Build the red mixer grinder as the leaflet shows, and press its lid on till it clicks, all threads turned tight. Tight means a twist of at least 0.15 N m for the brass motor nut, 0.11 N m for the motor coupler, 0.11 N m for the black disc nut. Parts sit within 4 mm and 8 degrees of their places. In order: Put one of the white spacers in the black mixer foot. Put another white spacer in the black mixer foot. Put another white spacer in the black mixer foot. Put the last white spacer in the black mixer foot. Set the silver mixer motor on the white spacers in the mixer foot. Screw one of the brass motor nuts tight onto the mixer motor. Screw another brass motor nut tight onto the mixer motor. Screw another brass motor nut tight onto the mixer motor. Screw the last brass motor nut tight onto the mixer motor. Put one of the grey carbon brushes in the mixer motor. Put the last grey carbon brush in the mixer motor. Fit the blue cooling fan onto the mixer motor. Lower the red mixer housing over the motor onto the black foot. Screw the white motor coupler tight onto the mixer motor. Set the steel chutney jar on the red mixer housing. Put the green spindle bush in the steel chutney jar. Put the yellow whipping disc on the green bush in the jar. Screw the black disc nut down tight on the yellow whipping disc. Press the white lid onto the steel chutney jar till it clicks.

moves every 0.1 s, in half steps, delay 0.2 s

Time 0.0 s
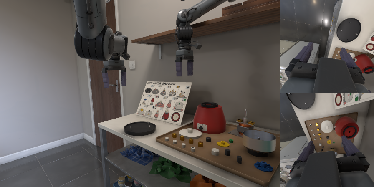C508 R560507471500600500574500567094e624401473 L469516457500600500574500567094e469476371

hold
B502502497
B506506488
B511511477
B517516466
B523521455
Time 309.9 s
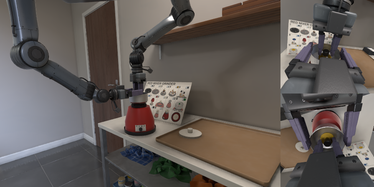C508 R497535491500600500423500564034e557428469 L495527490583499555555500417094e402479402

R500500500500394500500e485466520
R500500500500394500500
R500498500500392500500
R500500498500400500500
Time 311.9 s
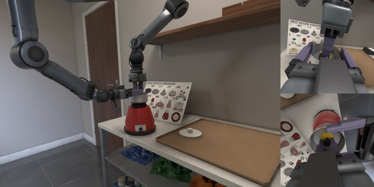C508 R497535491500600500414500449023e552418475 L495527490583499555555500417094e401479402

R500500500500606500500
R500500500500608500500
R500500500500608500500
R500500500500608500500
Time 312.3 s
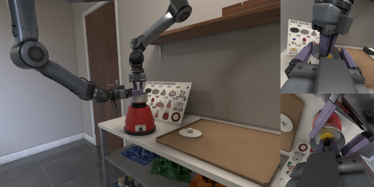C508 R497535491500600500403500524023e555423472 L495527490583499555555500417094e401479402

R500500500500608500500e508524485
R500500500500608500500
R500500500500608500500
R500500500500606502500
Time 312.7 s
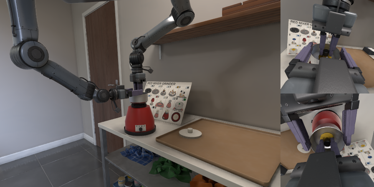C508 R497535491500600500452500587023e557430468 L495527490583499555555500417094e401479402

R500500500500608500500e504522484
R500500500500608500500
R500500500500608500500
R500500500500608500500
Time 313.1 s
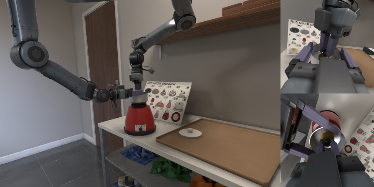C508 R497535491500600500531500595023e559436464 L495527490583499555555500417094e401479402

R500500500500608500500
R500500500500608500500e500520486
R500500500500606500500
R500500500500606500500
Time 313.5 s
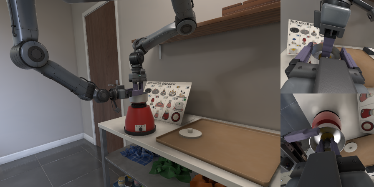C508 R497535491500600500595500533023e559443459 L495527490583499555555500417094e401479402

R500500500500600500511
R500500500500564500500
hold
hold
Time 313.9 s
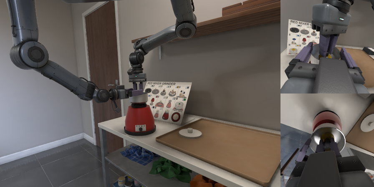C508 R497535491500600500594500467023e558447456 L495527490583499555555500417094e401479402

hold
hold
R500500500500454500500
R500500500500408500500e506476517
R500500500500390500500
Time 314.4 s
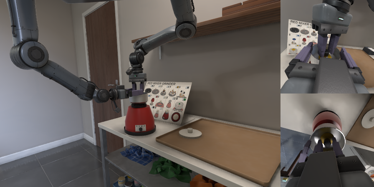C508 R497535491500600500594500466034e558447456 L495527490583499555555500417094e401479402

R500500500500390500500
R500500498500390500500
R500500500500390500500
R500500500500388500500e499470522
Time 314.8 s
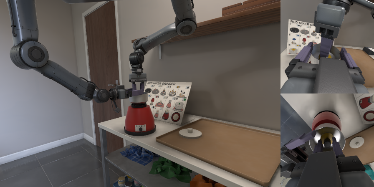C508 R497535491500600500592500540034e559442459 L495527490583499555555500417094e401479402

R498500500500390500500
R500498500500390500500
R500500498498390500500
R500500500500390500500
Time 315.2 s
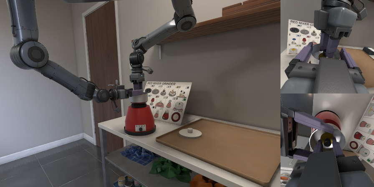C508 R497535491500600500521500598034e558435465 L495527490583499555555500417094e401479402

R500500500500390500500e491470521
R500500500500390500500
R498500502500390500500
R500500498500390500500
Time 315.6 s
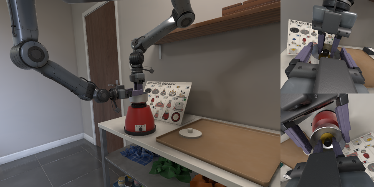C508 R497535491500600500450500587034e557431468 L495527490583499555555500417094e401479402

R500498500500390500500e490466519
R500500500500390500500
R498500500500390500500
R500500500500390500500
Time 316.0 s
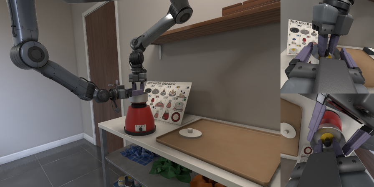C508 R497535491500600500402500521034e555424472 L495527490583499555555500417094e401479402

R500500500500398500500
R500500500500436500500e486476512
hold
hold
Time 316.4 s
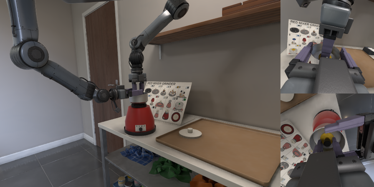C508 R497535491500600500421500438034e551417476 L495527490583499555555500417094e401479402

R500500498498500500500
hold
R500500500
R500500500500500500485
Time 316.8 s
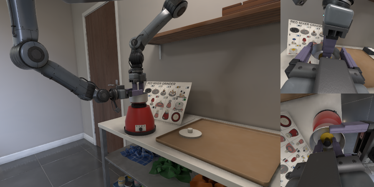C508 R497535491500600500424500435034e550416476 L495527490583499555555500417094e401479402

hold
hold
hold
hold
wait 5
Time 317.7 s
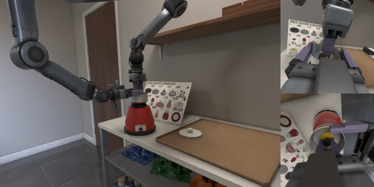C508 R497535491500600500424500435023e550416476 L495527490583499555555500417094e401479402

R500500500500508500495
R500500500500546500500
R500500500500584500500
R500500498500602500500
R500500498500604500500
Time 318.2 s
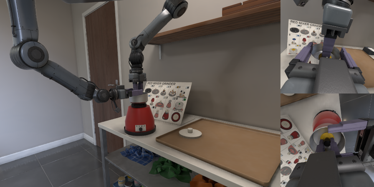C508 R497535491500600500415500447023e551418475 L495527490583499555555500417094e401479402

R500500500500604500500
R500500500500606500500e510526485
R500500500500606500500
R500500500500604500500
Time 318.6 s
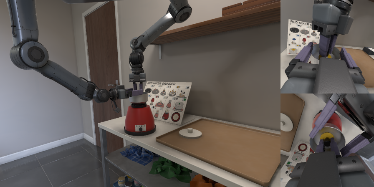C508 R497535491500600500402500522023e555425471 L495527490583499555555500417094e401479402

R498500500500604500500
R498500500500606500500
R498502500500606500500e504524484
R498502500500604500500
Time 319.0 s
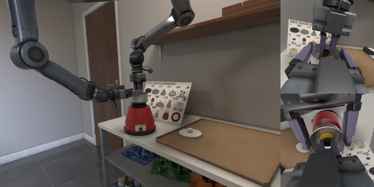C508 R497535491500600500457500590023e558432466 L495527490583499555555500417094e401479402

R498502500500604500500
R498502500500606500500
R498502500500606500500
R498502500500604500500e502520486
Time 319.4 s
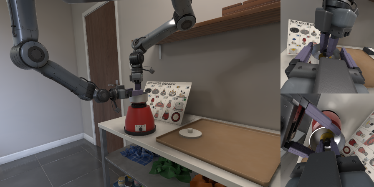C508 R497535491500600500535500594023e559438463 L495527490583499555555500417094e401479402

R500502500500604500500
R500502500500604500500
R500502500500606500500
R500502500500598500511
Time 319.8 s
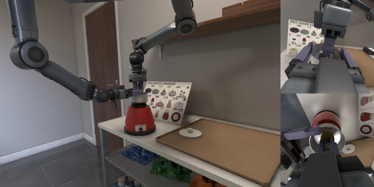C508 R497535491500600500587500550023e559442460 L495527490583499555555500417094e401479402

R500502500500560500500
R500502500500522500500
hold
hold
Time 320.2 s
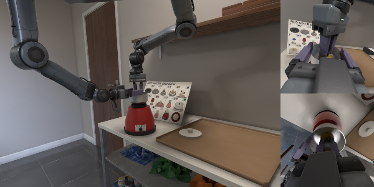C508 R497535491500600500599500486023e558446457 L495527490583499555555500417094e401479402

hold
hold
hold
R500498500500452500500e503484510
R500498500500404500500
